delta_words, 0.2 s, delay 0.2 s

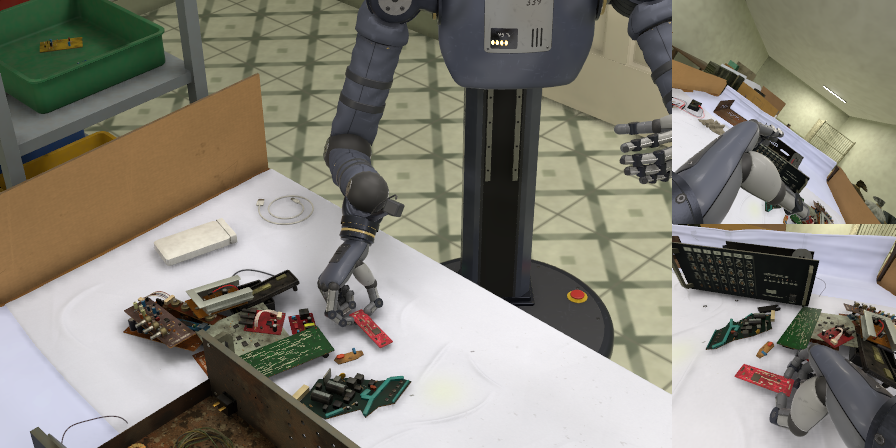R -17 1210 1445, 29 86 -42, -82 0 -58, 12, tips 18 27 106, 18 64 108, 6 44 70, -10 40 62, -22 39 56. L 378 842 1391, -99 13 11, 14 25 96, 96, tips 15 12 123, 21 -106 124, 4 -106 125, -13 -107 122, -28 -104 102. Camera 1213, -3 57 82, 100 5 0

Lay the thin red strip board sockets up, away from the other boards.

R up 25 close 3t500501499i500497499m500500500r500501499l500501498 L right 0
